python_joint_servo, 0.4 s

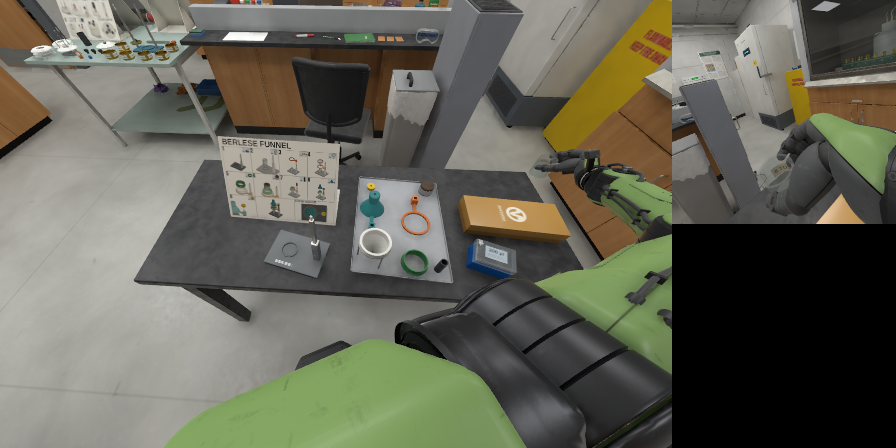R joints -24 81 44 9 154, 395 -828 266, 77 -1 -64, 12 -98 16, 42, tips 15 16 124, 24 73 125, 6 73 125, -10 43 56. Torso joints 744. Base. Camera 117 -27 727, 53 -20 -83, -35 -94 0
arm.servo_j([-0.417, 1.413, 0.771, 0.150, 2.687])
arm.gripper.move(0.042)
arm.move_thumb(0.015, 0.016, 0.124)
arm.move_index(0.024, 0.073, 0.125)
arm.move_middle(0.006, 0.073, 0.125)
arm.move_ring(-0.010, 0.043, 0.056)
torso.move(0.744)
base.move(0.000, 0.000, 0.000)

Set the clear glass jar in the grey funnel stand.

arm.servo_j([-0.417, 1.410, 0.778, 0.142, 2.685])
arm.gripper.move(0.027)
arm.move_thumb(0.017, 0.037, 0.120)
arm.move_index(0.023, 0.063, 0.123)
arm.move_middle(0.006, 0.063, 0.122)
arm.move_ring(-0.010, 0.042, 0.056)
torso.move(0.746)
base.move(0.000, 0.000, 0.204)
